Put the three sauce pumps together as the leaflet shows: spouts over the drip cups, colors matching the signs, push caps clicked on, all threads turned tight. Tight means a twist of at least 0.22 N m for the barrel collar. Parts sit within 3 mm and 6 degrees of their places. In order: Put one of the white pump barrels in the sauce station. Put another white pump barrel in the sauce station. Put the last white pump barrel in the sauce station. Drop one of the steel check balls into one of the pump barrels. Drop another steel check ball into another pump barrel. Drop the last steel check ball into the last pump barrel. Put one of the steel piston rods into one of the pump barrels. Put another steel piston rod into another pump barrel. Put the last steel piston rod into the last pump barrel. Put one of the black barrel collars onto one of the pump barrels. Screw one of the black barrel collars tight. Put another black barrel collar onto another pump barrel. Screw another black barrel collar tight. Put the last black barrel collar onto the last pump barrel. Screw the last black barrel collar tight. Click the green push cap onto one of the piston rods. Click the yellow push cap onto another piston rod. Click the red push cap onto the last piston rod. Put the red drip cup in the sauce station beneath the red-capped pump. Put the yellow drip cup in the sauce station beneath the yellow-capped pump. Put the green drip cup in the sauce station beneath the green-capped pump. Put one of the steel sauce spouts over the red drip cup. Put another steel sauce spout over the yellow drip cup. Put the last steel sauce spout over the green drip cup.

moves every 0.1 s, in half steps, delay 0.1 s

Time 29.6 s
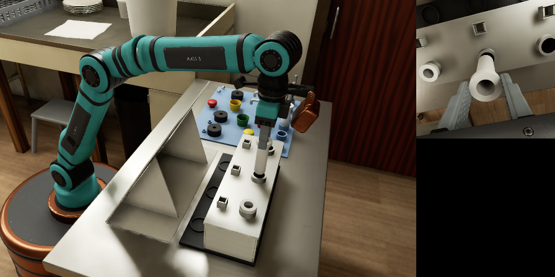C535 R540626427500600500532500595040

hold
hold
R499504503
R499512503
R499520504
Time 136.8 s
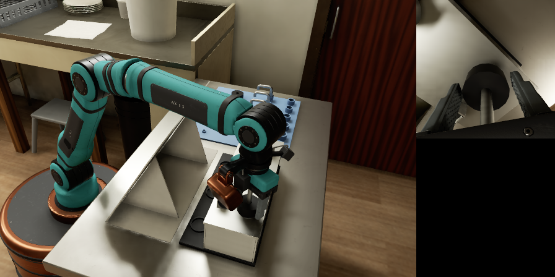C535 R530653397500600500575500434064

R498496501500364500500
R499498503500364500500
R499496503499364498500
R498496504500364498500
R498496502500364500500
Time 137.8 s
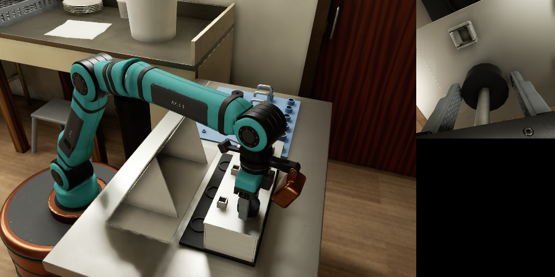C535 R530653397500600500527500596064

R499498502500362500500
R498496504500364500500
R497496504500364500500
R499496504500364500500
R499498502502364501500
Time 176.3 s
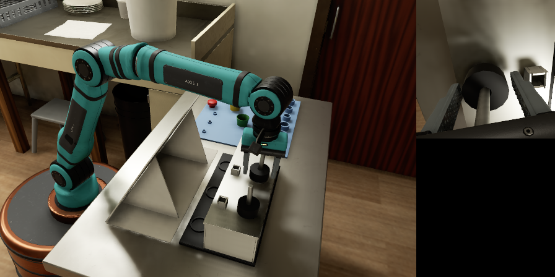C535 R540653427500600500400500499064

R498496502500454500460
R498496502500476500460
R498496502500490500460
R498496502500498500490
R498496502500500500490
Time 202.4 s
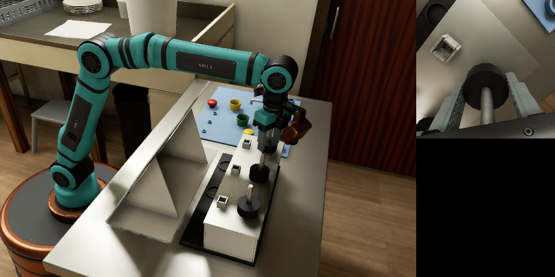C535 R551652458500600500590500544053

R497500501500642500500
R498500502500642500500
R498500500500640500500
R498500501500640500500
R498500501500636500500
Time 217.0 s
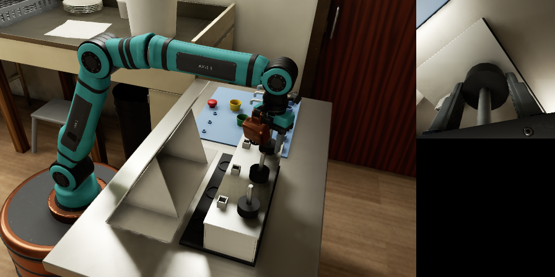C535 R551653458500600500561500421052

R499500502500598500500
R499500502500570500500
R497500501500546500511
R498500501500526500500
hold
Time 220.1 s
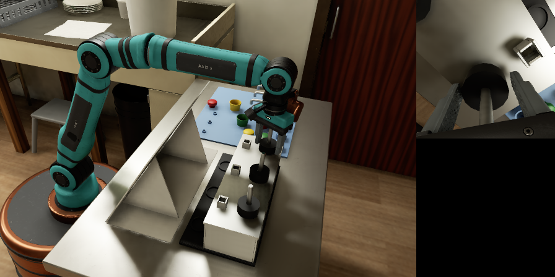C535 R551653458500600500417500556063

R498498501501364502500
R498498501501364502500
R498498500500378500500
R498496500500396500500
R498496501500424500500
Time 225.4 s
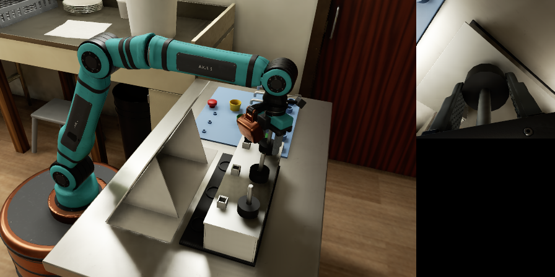C535 R551654458500600500556500417052

hold
hold
R499492502
R499480502
R499466502
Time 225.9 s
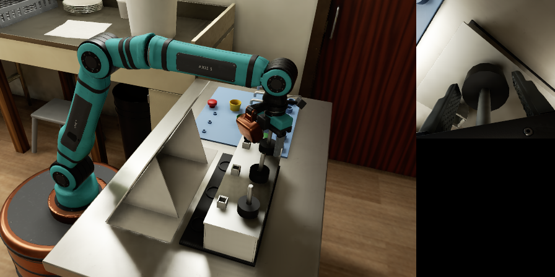C535 R551654458500600500555500416068

R497454501
R502448508500494500500
R507446522499484502500
R514454538498472503500
R516466550497462505500
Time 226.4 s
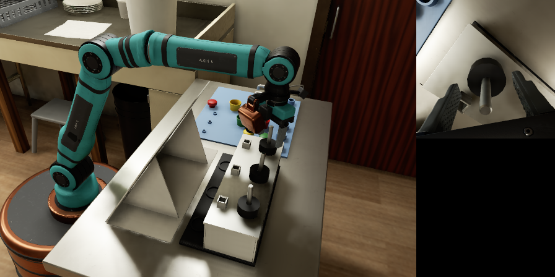C535 R552644460500600500559500419068

R516482558494456505500
R513492561493454505500
R510500564494452506500
R507506563494452505500
R507512562494452505488
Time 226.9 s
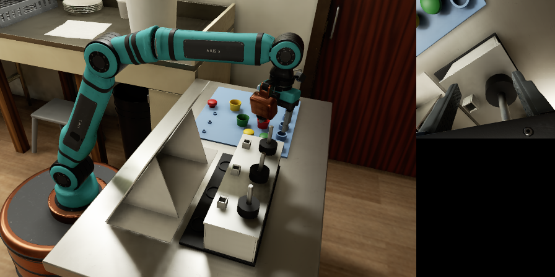C535 R555642472496600495582500442068

R506516561494452502500
R505520559494452501500
R503526558494452501500
R502532557494454502500
R502536554496454501500
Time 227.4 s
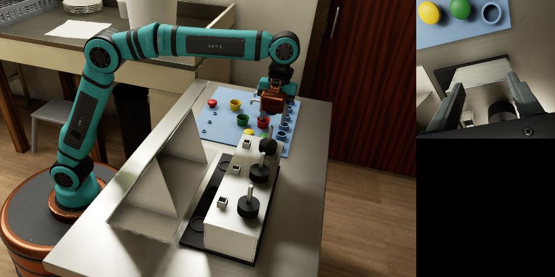C535 R557646485497599489597500475056

R502538553496452501500
R502540552496452499500
R503544554496452498500
R503548552496452498500
R503554552496454500500
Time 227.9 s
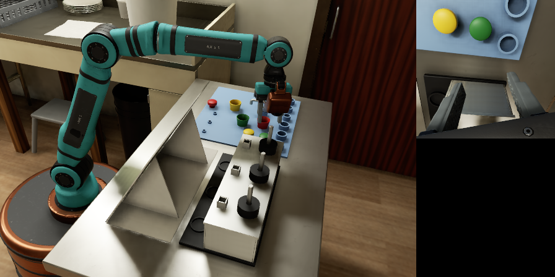C535 R558655496501599485600500510056

R503562551496454499500
R503564544496460499500
R502558532499472498500
R499542516499484497500
R497522507501492498500
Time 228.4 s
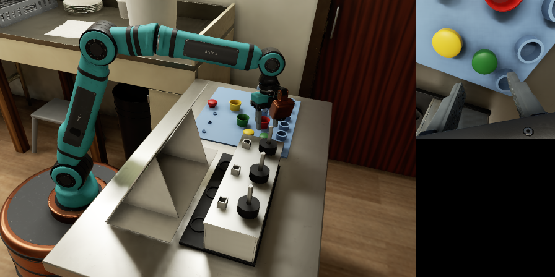C535 R559669506506598483592500538056

hold
hold
hold
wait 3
R497496497
hold
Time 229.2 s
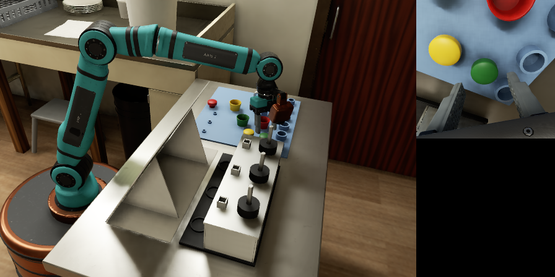C535 R559671506507598484592500540056

hold
R498498499
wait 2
R498508499
R497518501
R497532501
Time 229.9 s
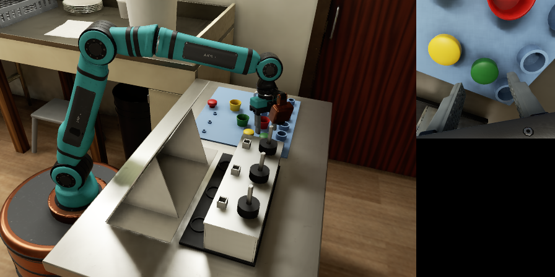C535 R559672506507598484592500539056

R497540501
R498538499
R498530499
R498516499
hold
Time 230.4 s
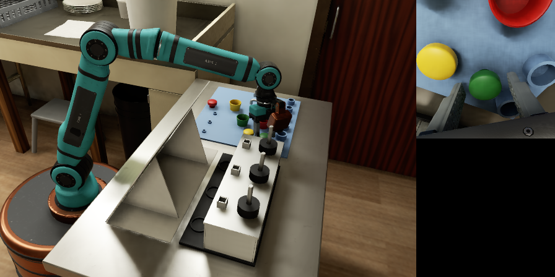C535 R559680506507598484592500540056

hold
R496498498500500500460
R498498499500500500460
R498498499500500500460
R498496499500500500490
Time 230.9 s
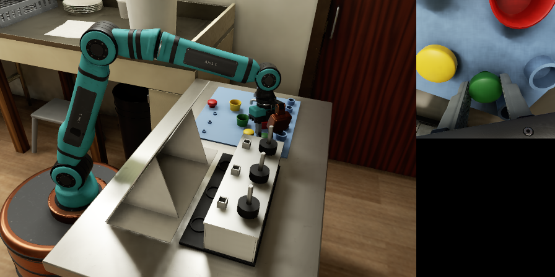C535 R559680506507598484592500540038

R498494499500500500490
R496482498500500500490
R496464494500498500500
R489434480500492500500
R482410462501486498500
R474396440499478497500
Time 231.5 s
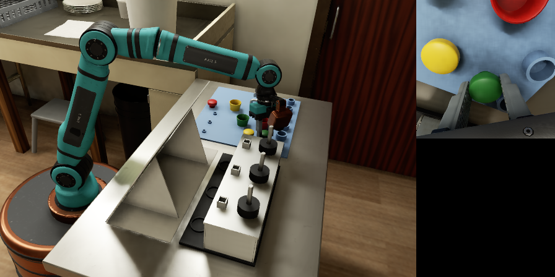C535 R558673504507598484591500542038

R467396425498472499500
R462400413498468499500
R457406406500468500500
R455416400500468500500
R451424396500470500500
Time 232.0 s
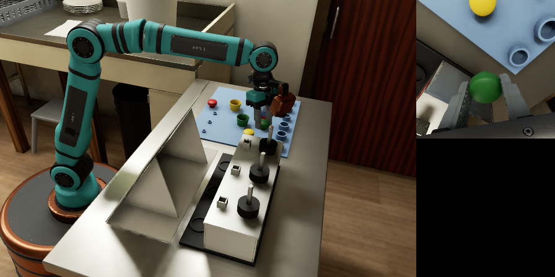C535 R551653488511598486580500560038

R449432394500472500500
R447438390500474500500
R447444387499474501500
R450446384499476501500
R456448380499476501500
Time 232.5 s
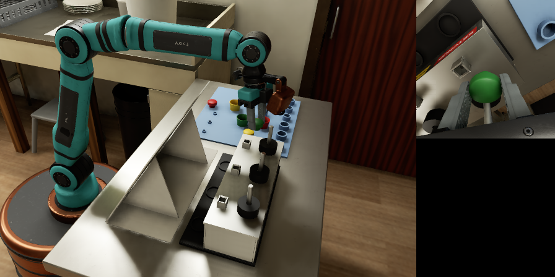C535 R541639464514598489566500575038

R463450379500478500500
R471452375500478500500
R475452375500480500500
R479456374498480501500
R482458371498480501500
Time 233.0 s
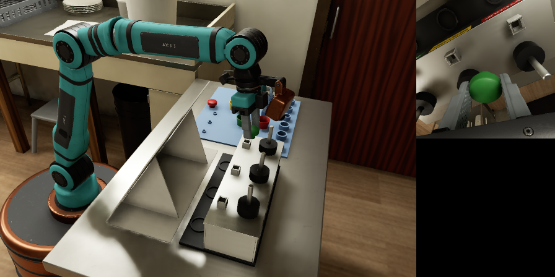C535 R534629438515598491553499585038

R484462372498480501500
R485466371500480500500
R486474370500482500500
R488484373499482498500
R489502391497484499500
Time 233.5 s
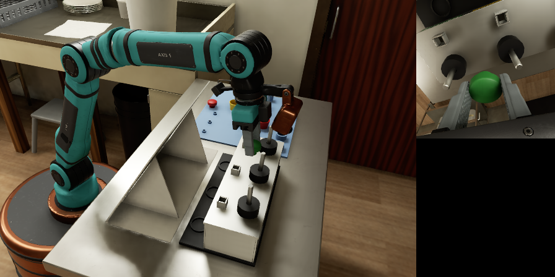C535 R531622408516598494538499592038

R491518415497488499500
R494524451498492501500
R496524478
R499516496
hold
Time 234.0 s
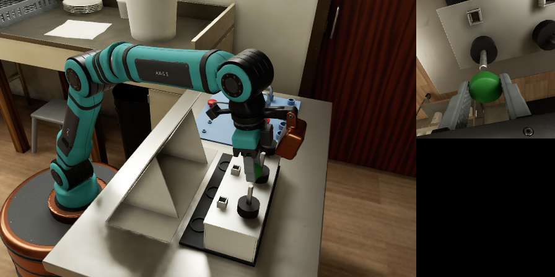C535 R530626396516598494533500594038

hold
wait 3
R499496504
R500496506
hold
hold
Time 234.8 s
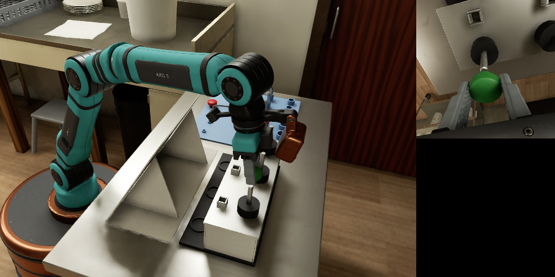C535 R530627396516598494533500594038

hold
hold
R496506501
R496516499
R496524499
R496524501
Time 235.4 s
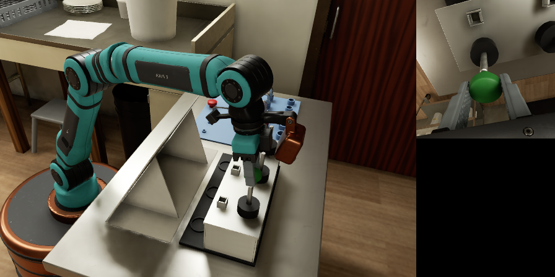C535 R530629396516598494533500594038

R499522504
R500522506
R500522506
R499522504
R499522504
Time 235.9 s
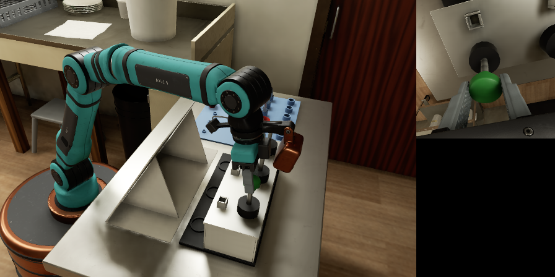C535 R530634397517598494533500594038

R501524502
R501524502
hold
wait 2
R503510501
R503496501
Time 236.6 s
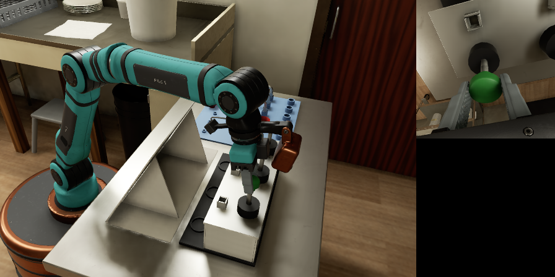C535 R530635397518598494533500594038

R501474502501500502500
R499450503
R495432504
R495432504
R499448503
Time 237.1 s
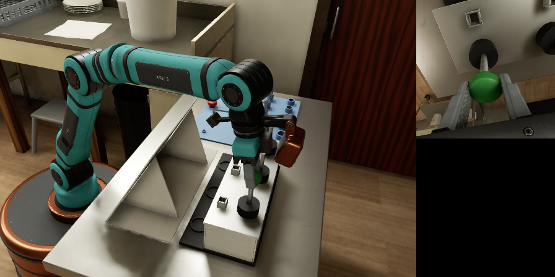C535 R530626397517598494533500594038

R501464502
R499478503
hold
hold
hold
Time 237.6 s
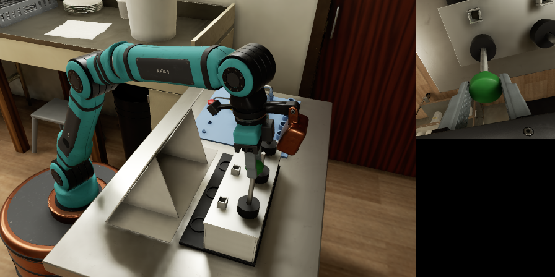C535 R530623396517598495533500594038

R497504503
R497520503
R498542505
R499554504497500499500
R498550505
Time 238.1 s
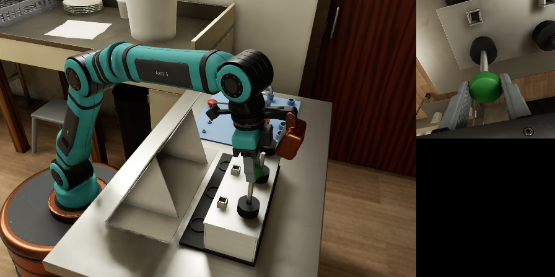C535 R530630397517598494533500594038

R496538506497500497500
R497524503
R497512503
R499504503
hold
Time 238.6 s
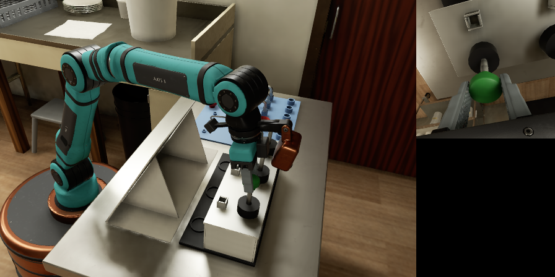C535 R530634397518598493533501594038

hold
hold
R499498503500500500518
hold
hold
hold
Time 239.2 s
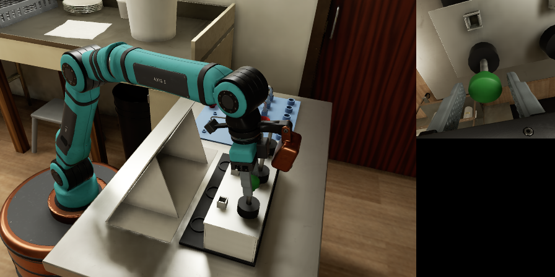C535 R530635397518598493533501594056

R499492503
R499484503
R499474503
R499466503
R498458513
R500454532
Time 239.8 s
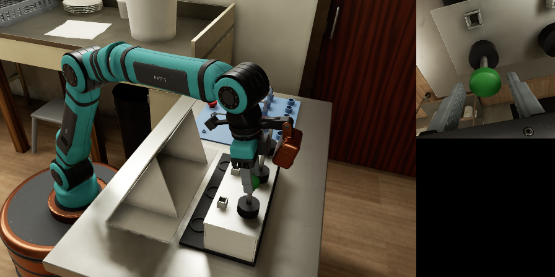C535 R530631397518598493533501594056

R505456562500502500500
R508468597500504500500
R512488623500506500500
R515506637500506500500
R513520640501506502500
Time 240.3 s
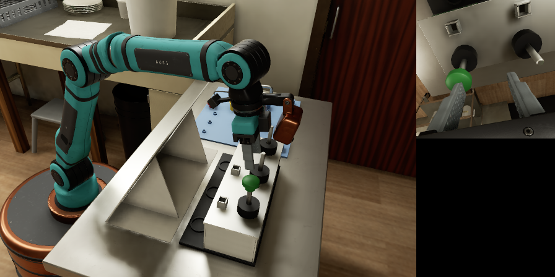C535 R532625414518598492535501594056

R514530638503506501500
R515536636502506499500
R516538636502506499500
R515540636500506500500
R517542636500506500500
